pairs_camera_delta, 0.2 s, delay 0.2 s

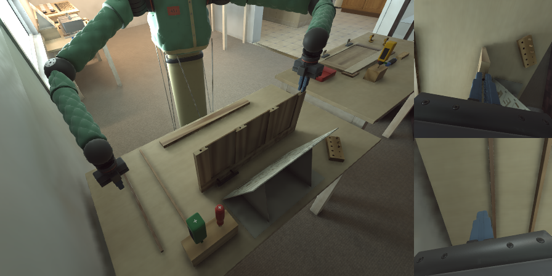R -353 195 843, 7 72 69, 74 -50 45, 0. L 430 -225 934, 7 72 69, 59 53 -61, 6. Base. Camera 782, -7 -72 -69

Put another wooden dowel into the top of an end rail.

R: position x=+0 y=+0 z=+0 | L: position x=+0 y=+0 z=+0 rotation rx=+0.0 ry=-0.1 rz=+0.0 grip=+11 | base forward=+0 left=+0 turn_left=+0.0
